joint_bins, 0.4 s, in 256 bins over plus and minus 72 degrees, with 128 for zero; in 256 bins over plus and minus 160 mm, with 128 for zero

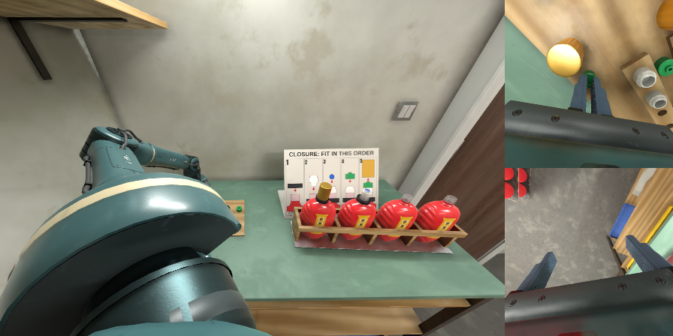R joints -22 125 34 115 -58 83 -140, 377 -299 343, 0 0 -100, 0 100 0, 110. L joints 72 101 -113 72 -72 53 -118, 193 694 35, 0 0 -100, -99 -14 0, 9. Torso joints 439. Base. Head 56 32. Camera 79 74 588, 47 70 -54, 83 -56 0

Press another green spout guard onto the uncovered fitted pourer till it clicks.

128 128 128 128 128 128 128 255 127 140 150 139 117 147 135 15 128 128 128 128 128 128
